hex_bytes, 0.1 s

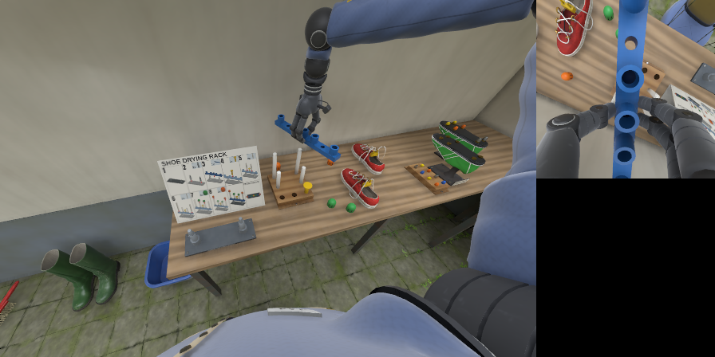R 154 439 651, 0 100 1, -78 0 -62, 29, tips 0 -25 175, 15 26 177, -15 26 178. Base. Head -10 47. Camera 762, 0 74 67, 100 0 0

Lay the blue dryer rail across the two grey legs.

7E79287FF804803749E86800800800800800800800800800800800800800800
